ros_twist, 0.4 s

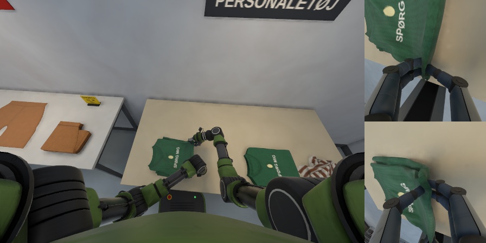R 488 -78 891, 3 37 -93, -8 -92 -37, 0, tips 0 -8 142, 12 9 145, -12 9 145. L 279 -60 886, 4 38 -93, -8 -92 -38, 2, tips 0 8 141, 12 -11 145, -12 -11 145. Base. Head 0 57. Camera 103 -1 1809, 54 0 -84, 0 -100 0

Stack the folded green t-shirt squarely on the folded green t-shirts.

right_twist: {linear: {x: 0.000, y: 0.005, z: 0.000}, angular: {x: 0.00, y: 0.00, z: 0.00}}
right_gripper: {position: 0.000}
right_thumb: {thumb_x: 0.000, thumb_y: 0.000, thumb_z: 0.000}
right_index: {index_x: 0.000, index_y: 0.000, index_z: 0.000}
right_middle: {middle_x: 0.000, middle_y: 0.000, middle_z: 0.000}
left_twist: {linear: {x: 0.000, y: 0.005, z: 0.001}, angular: {x: 0.00, y: 0.00, z: 0.00}}
left_gripper: {position: 0.000}
left_thumb: {thumb_x: 0.000, thumb_y: 0.000, thumb_z: 0.000}
left_index: {index_x: 0.000, index_y: 0.000, index_z: 0.000}
left_middle: {middle_x: 0.000, middle_y: 0.000, middle_z: 0.000}
cmd_vel: {linear: {x: -0.003, y: -0.037}, angular: {z: 0.000}}
head: {pan: 0.00, tilt: 0.00}
